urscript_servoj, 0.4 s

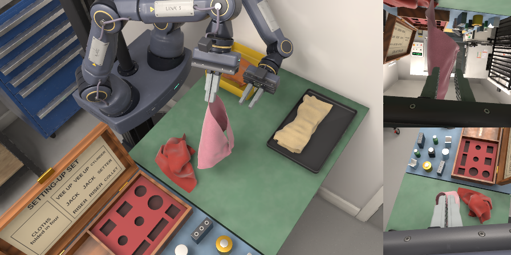R joints -52 42 -37 52 -31 101 88, 524 -129 394, 17 -55 -82, -95 -30 0, 2. L joints 7 43 3 90 64 67 51, 535 31 202, 7 -98 -21, 100 7 0, 24. Torso joints 525. Camera 889 -548 1091, -41 38 -83, 78 62 -10
servoj([-0.9139, 0.7276, -0.6521, 0.9141, -0.5328, 1.7562, 1.5305]) # right
rq_move(251) # right
servoj([0.1163, 0.7429, 0.0568, 1.5728, 1.1140, 1.1752, 0.8918]) # left
rq_move(200) # left
set_torso([0.525])

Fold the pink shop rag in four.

servoj([-0.9617, 0.6115, -0.6230, 1.0783, -0.5918, 1.5995, 1.4133]) # right
rq_move(255) # right
